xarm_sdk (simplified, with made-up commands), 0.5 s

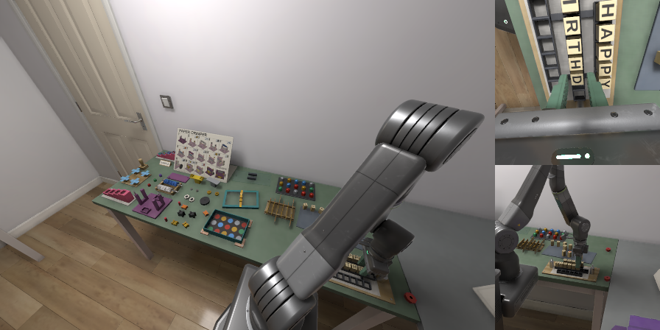R 315 -297 52, 0 0 -100, 100 1 0, 27. Base. Camera -87 27 751, 75 27 -60, 34 -94 0
arm.set_servo_cartesian([314.8, -297.2, 52.1, 179.9, -0.1, 90.6])
arm.set_gripper_position(208)
base.move(0.0, 0.0, 0.0)

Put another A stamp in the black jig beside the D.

arm.set_servo_cartesian([370.3, -265.0, 91.9, 179.9, -0.1, 103.6])
base.move(-0.1, 0.1, 0.0)
